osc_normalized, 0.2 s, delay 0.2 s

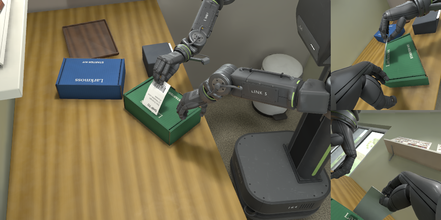R 649 117 170, 49 57 -66, 54 39 74, 0, tips 13 34 104, 17 43 105, 3 43 105, -10 43 102, -23 40 92. L 560 239 145, -13 -3 -99, -92 37 11, 36, tips 13 -15 104, 17 -64 106, 4 -64 105, -10 -64 103, -23 -66 92. Base. Camera 733 954 958, -8 -67 -74, -99 10 1

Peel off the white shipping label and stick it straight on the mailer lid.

[-0.062, -0.050, -0.102, 0.000, 0.000, 0.000, 1.00, 0.000, 0.000, 0.000, 0.000, 0.000, 0.000, 0.000, 0.000, 0.000, 0.000, 0.000, 0.000, 0.000, 0.000, 0.000, 0.000, 0.000, 0.000, 0.000, 0.000, 0.000, 0.10, 0.000, 0.000, 0.000, 0.000, 0.000, 0.000, 0.000, 0.000, 0.000, 0.000, 0.000, 0.000, 0.000, 0.000, 0.000, 0.000, 0.000, 0.000]
